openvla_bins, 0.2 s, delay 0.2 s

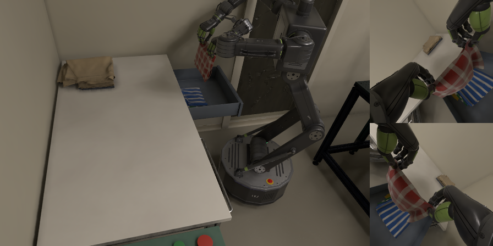R 117 -483 1691, -23 76 61, -80 22 -57, 1, tips 16 45 122, 21 60 125, 4 61 125, -13 56 121, -28 57 109. L 161 -377 1574, -24 76 61, 97 19 14, 0, tips 16 -45 121, 20 -59 125, 4 -60 124, -13 -56 121, -28 -57 109. Base. Camera 1759, 6 -75 -66

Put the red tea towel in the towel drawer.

133 134 136 128 128 128 0 128 128 128 128 128 128 128 128 128 128 128 128 128 128 128 132 134 135 128 128 128 0 128 128 128 128 128 128 128 128 128 128 128 128 128 128 128 128 128 128
